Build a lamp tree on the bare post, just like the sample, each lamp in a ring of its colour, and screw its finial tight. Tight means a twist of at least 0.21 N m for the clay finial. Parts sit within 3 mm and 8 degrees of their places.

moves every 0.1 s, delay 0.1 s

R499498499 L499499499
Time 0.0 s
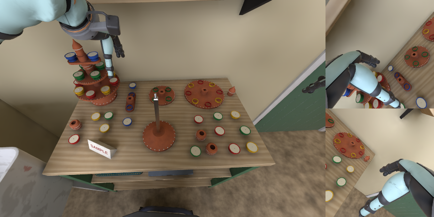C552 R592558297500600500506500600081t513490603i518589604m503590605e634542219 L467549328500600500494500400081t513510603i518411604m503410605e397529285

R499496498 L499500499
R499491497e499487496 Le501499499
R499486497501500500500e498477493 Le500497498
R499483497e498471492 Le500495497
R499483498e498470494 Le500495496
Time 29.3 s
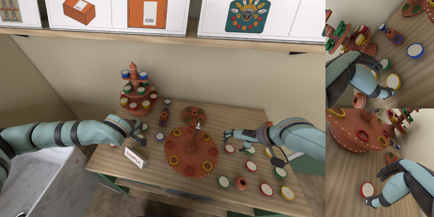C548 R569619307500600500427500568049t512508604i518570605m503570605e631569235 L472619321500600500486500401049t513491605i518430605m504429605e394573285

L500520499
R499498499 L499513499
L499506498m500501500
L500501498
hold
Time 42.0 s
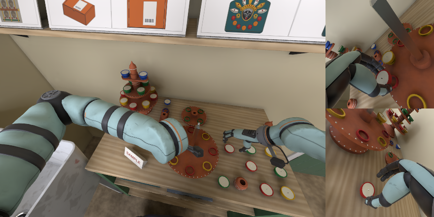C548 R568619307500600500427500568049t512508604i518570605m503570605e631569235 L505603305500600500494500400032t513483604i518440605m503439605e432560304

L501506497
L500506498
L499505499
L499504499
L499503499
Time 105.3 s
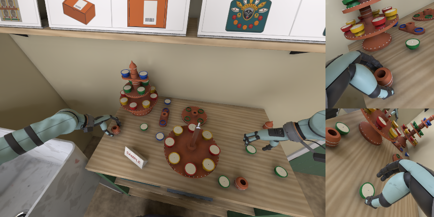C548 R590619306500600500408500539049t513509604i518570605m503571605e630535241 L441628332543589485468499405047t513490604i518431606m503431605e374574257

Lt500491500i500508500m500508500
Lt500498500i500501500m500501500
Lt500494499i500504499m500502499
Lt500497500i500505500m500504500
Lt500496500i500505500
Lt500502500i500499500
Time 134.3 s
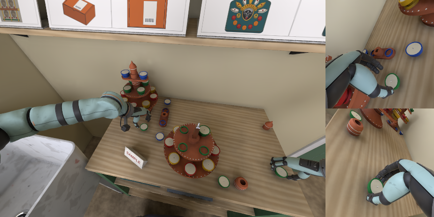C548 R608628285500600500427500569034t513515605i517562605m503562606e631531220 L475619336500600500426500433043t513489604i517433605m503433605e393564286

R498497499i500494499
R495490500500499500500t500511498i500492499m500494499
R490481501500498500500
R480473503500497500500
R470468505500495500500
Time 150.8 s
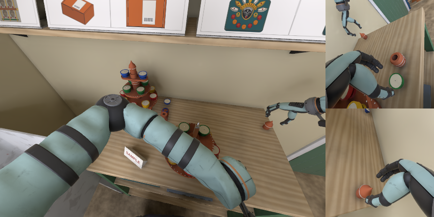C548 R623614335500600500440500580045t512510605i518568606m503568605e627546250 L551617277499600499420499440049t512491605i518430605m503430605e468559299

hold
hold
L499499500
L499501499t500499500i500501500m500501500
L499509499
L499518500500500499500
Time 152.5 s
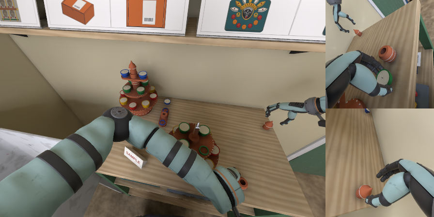C548 R623614335500600500440500580045t512510605i518568606m503568605e628546250 L552627276500600500420500440035t512485605i518437606m503438605e468568297

Lt500494499i500507499m500505499
Lt500489498i500508498m500505499
Lt501488498i499508499
L499492500t501488498i499508499m501504499
L498482501
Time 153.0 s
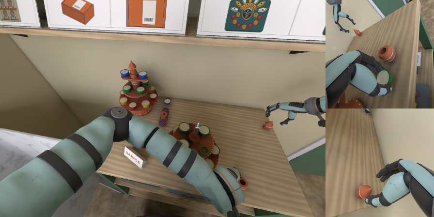C548 R623614335500600500440500580045t512510605i518568606m503568605e628546250 L552627276500600500420500440032t513484604i518439605m503439605e468568297

L495468502500500500500i500508498
L492456504m500504499
L489449506
L485446508
L480448512
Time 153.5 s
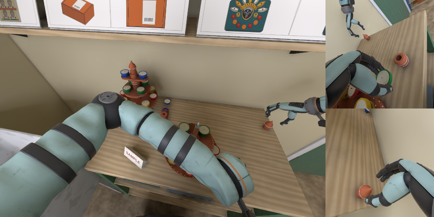C548 R623614335500600500440500580045t512510605i518568606m503568605e628546250 L550612278500600500420500440032t513484605i518439605m503439605e465556300

L474453516
L469462519
L466473522
L471485518
L482497510
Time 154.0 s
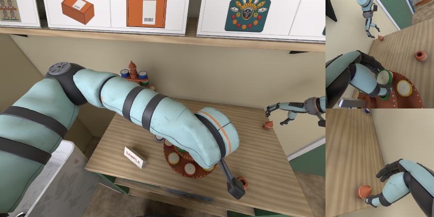C548 R623614335500600500440500580045t512510605i518568606m503568605e628546250 L535587288501600500420501440032t513484605i518439605m503439605e447541304

L492502504
hold
hold
L499499499
hold
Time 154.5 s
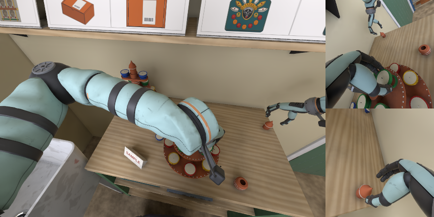C548 R624614335500600500440500580045t512510605i518568606m503568605e628546250 L530587291500600500420500440032t513484605i518439605m503439605e442541305

L499501500t502488498
L500504500
L501506500
L500506499
L499505499
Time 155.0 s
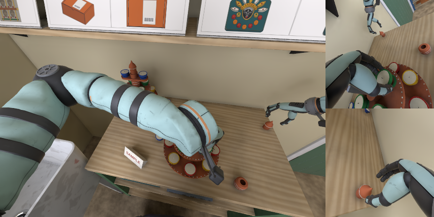C548 R624614335500600500440500580045t512510605i518568606m503568605e628546250 L531589291500600500420500440032t513484605i518439605m503440605e442543305

L499504499
L499502498
hold
L499499499
hold
hold
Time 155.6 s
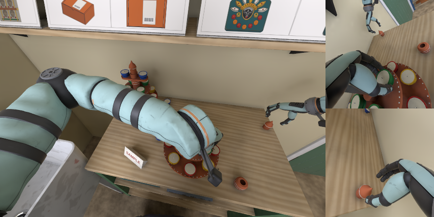C548 R624614335500600500440500580045t512510605i518568606m503568605e628546250 L531592291500600500420500440032t513484605i518439605m503440605e442545305

hold
Lt500494499i500504500m500502500
Lt499500500i500501500m500501500
Lt500501500i500499500m500499500
Lt500502500i500498500m500498500
Lt500502500i500498500m500497500
Lt500503500i500497500m500497500
Lt500506500i500493500m500492500
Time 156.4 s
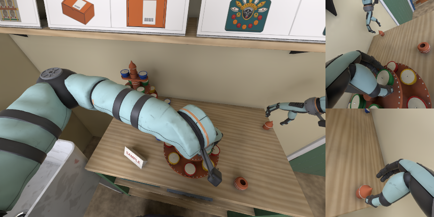C548 R624614335500600500440500580045t512510605i518568606m503568605e628546250 L531592291500600500420500440037t513487605i518437606m503437605e442545305

hold
hold
Li499498500
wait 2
L500495499499499500500
L501489498498498499500
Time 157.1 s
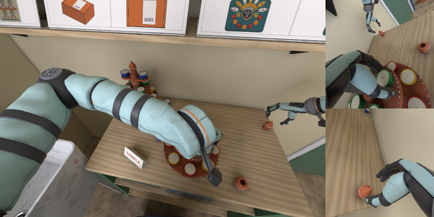C548 R624614335500600500440500580045t512510605i518568606m503568605e628546250 L531592291500600500420500440050t513492605i518430606m503430605e442545305

L505487496498496498500
L510490494497494497500
L517494491495491495500
L524498488493488493500
L527502487493487492500
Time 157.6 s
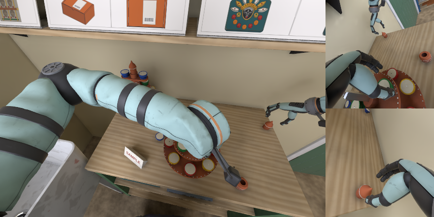C548 R624614335500600500440500580045t512510605i518568606m503568605e628546250 L535588289504600495425500434050t513492605i517430606m503430605e447542304

L527506486493486492500
L526512486494486491500
L525517487495486490500
L525523487495486490500
L526531486495487490500
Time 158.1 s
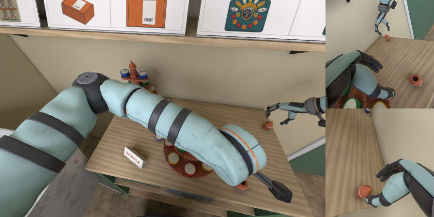C548 R623614335500600500440500580045t512510605i518568606m503568605e628546250 L552593282523596485446500416050t513492605i517430606m503430605e462547302

L524537487496488491500
L520540489497490492500
L514536491498492494500
L507527494499494495500
L503517496500496496500
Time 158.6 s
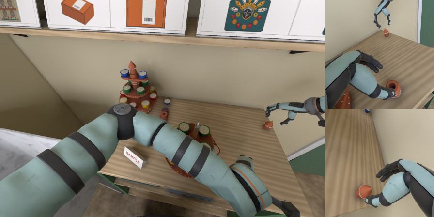C548 R623614335500600500440500580045t512510605i518568606m503568605e627546250 L565613276540590484465499406050t513492605i517430606m503430605e473565295

hold
L499500499
hold
hold
L499512499t500497500i500501500m500501500
L499525499t500493500i500504500m500502500
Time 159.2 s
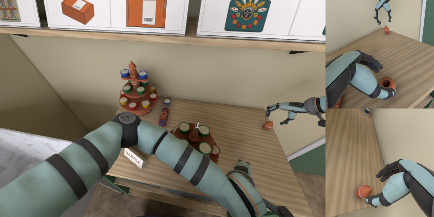C548 R623614335500600500440500580045t512510605i518568606m503568605e628546250 L566617275543589486469500405050t513492605i517430606m503430605e474569293

L499522499t500498500i500501500m500501500e501510496
L499514499
L499506499
hold
hold
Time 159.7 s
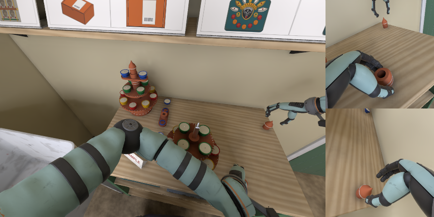C548 R623614335500600500440500580045t512510605i518568606m503568605e628546250 L566627275543589486469500405046t513489605i517431606m503431605e474574292

Lt500498500i500503500m500503500
Lt500492500i500508500m500508500
Lt500499500i500501500m500501500
Lt500494499i500504499m500502499
Lt500497500i500505500m500504500
Lt500496500
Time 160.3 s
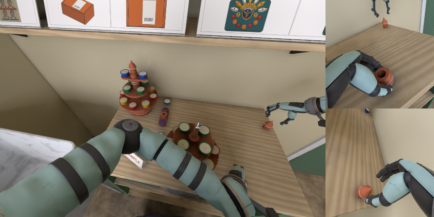C548 R623614335500600500440500580045t512510605i518568606m503568605e628546250 L566627275543589486469500405036t513485604i517436605m503435605e474574292

Lt500501500i500499500m500504500
Lt500496499i500502499m500500499
Lt500491498i500505498m500501499
Lt501487498i500508499
L499497499t500491499i500506500m500502500
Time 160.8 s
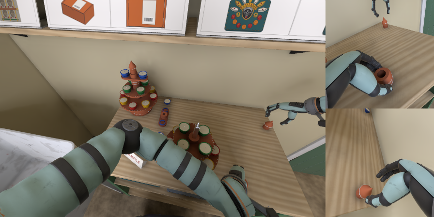C548 R623614335500600500440500580045t512510605i518568606m503568605e628546250 L566627275543589486469500405033t513484604i518438605m503438605e474574292

L497488500t501491499m500503500
L496476501i500507498
L493464503500501500500t501489498i500509498m501505499e494479509
L490454505e491472512
L487449506t501487498e489470513
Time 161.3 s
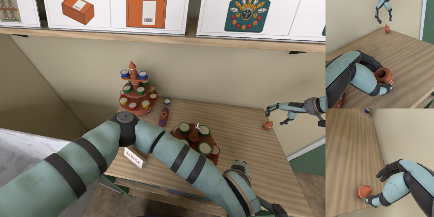C548 R623614336500600500440500580045t512510605i518568606m503568605e627546250 L565618276543589485468500405032t513483604i518439605m503438605e473570294

L485448507500501500500t501486497i499509498e487470513
L483448509t501485497i499510498m500505499e483469512
L481449511500501500500e480468510
L477452513500502500500
L473455514
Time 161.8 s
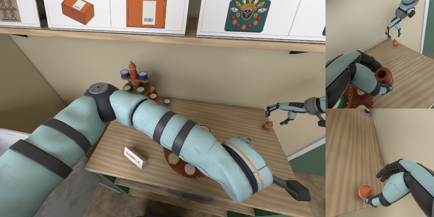C548 R623614336500600500440500580045t512510605i518568606m503568605e628546250 L555588282543589485467500406031t513483605i518439605m503439605e464552301

L469458517500502501500
L466463520500502501500
L462469522500502500500
L458474523500502500500
L459480523500502500500
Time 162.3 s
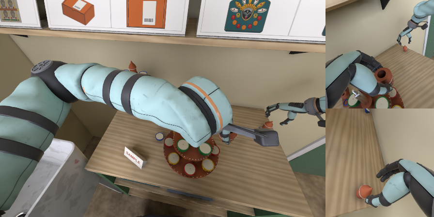C548 R623614336500600500440500580045t512510605i518568606m503568605e628546250 L539570292543589484463500407031t513483605i518439605m503439605e443541304

L464485521500502501500
L475492514
L487498507500501500500e487509498
L495501502
L497502500
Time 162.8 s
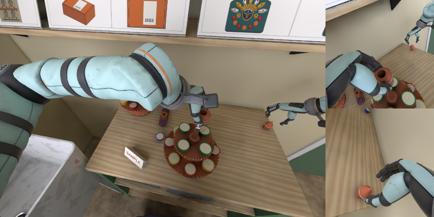C548 R624614336500600500440500580045t512510605i518568606m503568605e628546250 L524565301542589482461500408031t513483605i518439605m503439605e425541303

hold
hold
hold
L499504499500500503500
L499510499501500505500
L499511499
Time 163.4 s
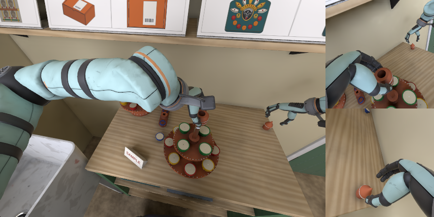C548 R624614336500600500440500580045t512510605i518568606m503568605e628546250 L523566301541589482461500408031t513483605i518439605m503439605e425542303

L499510499
L499510499t502485497
L499509498
L499509499
L499510499
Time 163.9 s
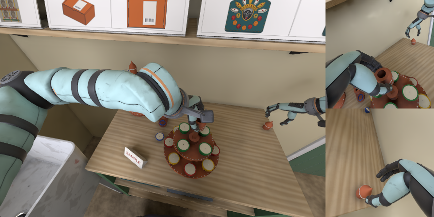C548 R624614336500600500440500580045t512510605i518568606m503568605e628546250 L523573301538591483460499408031t513483605i518439605m503439605e425546303

L499514499
L499519499
L499519499
L499516498
L498513498
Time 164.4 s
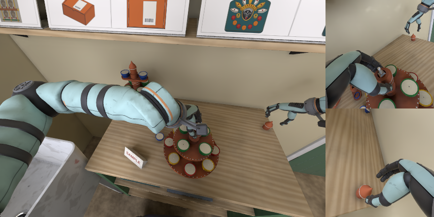C548 R624614336500600500440500580045t512510605i518568606m503568605e628546250 L523582302538591483460499408031t514483605i518439605m503439605e425553303

L498508499
L499503499
hold
L499499499
hold
Lt501489498i499507499m500503499
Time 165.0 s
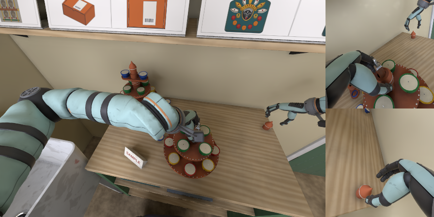C548 R624614336500600500440500580045t512510605i518568606m503568605e628546250 L523587301538591483460499408031t514483605i518439605m503439605e425556303

Lt500496500i500502500m500501500
Lt500501500i500499500m500499500
Lt500501500i500499500m500499500
Lt500502500i500498500m500498500
Lt500502500i500498500m500497500
Lt500506500i500495500m500494500
Lt500506500i500494500m500494500
Lt499505500
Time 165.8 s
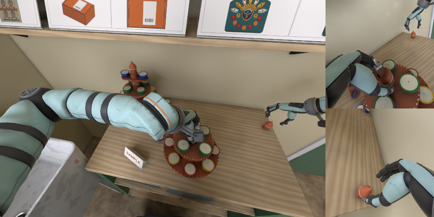C548 R624614336500600500440500580045t512510605i518568606m503568605e628546250 L523587301538591483461499408039t514487605i518435606m503435605e425556303

Lt499502500
L498497500
L492491505500500501500
L485485513501501503500
L480486525503502505500
